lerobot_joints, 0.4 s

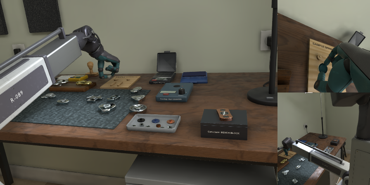R joints -10 101 171 -17 -69 29, 788 93 32, -1 1 -100, 95 -30 -1, 4, tips 18 29 105, 18 64 105, 7 32 70, -8 29 64, -17 31 56. Torso joints 354. Base. Camera -171 -635 348, 81 50 -31, 49 -86 -10
{"j1.pos": -9.9, "j2.pos": 101.5, "j3.pos": 171.3, "j4.pos": -16.7, "j5.pos": -69.0, "j6.pos": 29.0, "grip.pos": 5, "thumb_x.pos": 18.2, "thumb_y.pos": 29.1, "thumb_z.pos": 104.6, "index_x.pos": 18.0, "index_y.pos": 64.4, "index_z.pos": 104.6, "middle_x.pos": 6.8, "middle_y.pos": 32.5, "middle_z.pos": 69.6, "ring_x.pos": -7.7, "ring_y.pos": 28.9, "ring_z.pos": 64.1, "little_x.pos": -17.1, "little_y.pos": 31.2, "little_z.pos": 56.1, "t1.pos": 353.9, "forward.pos": 0.0, "left.pos": 0.0, "turn_left.pos": 0.0}

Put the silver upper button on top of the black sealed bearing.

{"j1.pos": -6.2, "j2.pos": 105.6, "j3.pos": 154.3, "j4.pos": -14.6, "j5.pos": -72.0, "j6.pos": 24.7, "grip.pos": 0, "thumb_x.pos": 18.5, "thumb_y.pos": 33.5, "thumb_z.pos": 102.4, "index_x.pos": 18.9, "index_y.pos": 59.0, "index_z.pos": 102.4, "middle_x.pos": 6.8, "middle_y.pos": 32.6, "middle_z.pos": 69.6, "ring_x.pos": -7.8, "ring_y.pos": 29.1, "ring_z.pos": 63.3, "little_x.pos": -16.7, "little_y.pos": 31.3, "little_z.pos": 56.5, "t1.pos": 353.9, "forward.pos": 0.2, "left.pos": -0.1, "turn_left.pos": 0.0}
